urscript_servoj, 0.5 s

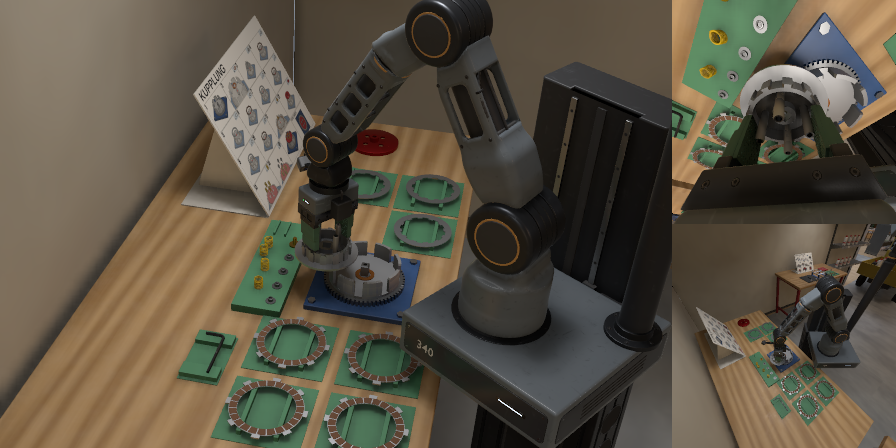R joints 82 23 126 0 32 13, 110 -358 122, 0 0 -100, -100 9 0, 62. Torso joints 591. Base. Camera 1065 645 1088, -58 -59 -56, -73 68 4
servoj([1.4341, 0.3988, 2.1925, 0.0065, 0.5535, 0.2253])
rq_move(87)
set_torso([0.591])
set_base([0.000, 0.000, 0.0000])

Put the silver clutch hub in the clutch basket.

servoj([1.5990, 0.3379, 2.3594, 0.0034, 0.4535, 0.1329])
rq_move(114)
set_base([0.000, 0.000, -0.0004])
